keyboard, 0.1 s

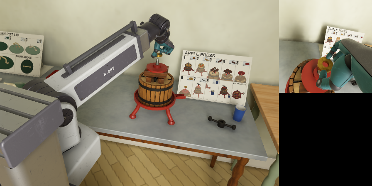R 103 416 1005, -23 95 21, 68 0 73, 13, tips 16 24 106, 19 71 105, 7 33 70, -8 29 64, -17 31 57. Base. Camera 771, 2 53 84, 100 -3 0

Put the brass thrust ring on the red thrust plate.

> f2 i1 x13
